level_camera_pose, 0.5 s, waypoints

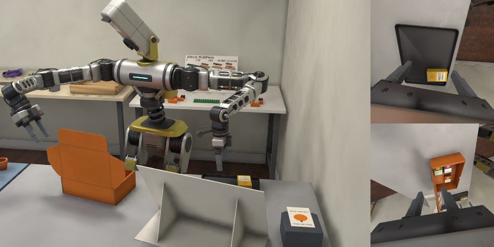R -569 606 1422, 51 84 -20, 35 1 94, 45. L 153 736 1453, 10 99 -4, 31 1 95, 99. Base. Camera 853, 0 36 93, 100 0 0
R358651606551584480535501594045 L538684613510599496531501595099 B500500500

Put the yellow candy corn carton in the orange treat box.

R358652606551584480535501594045 L559694615507600499507500600102
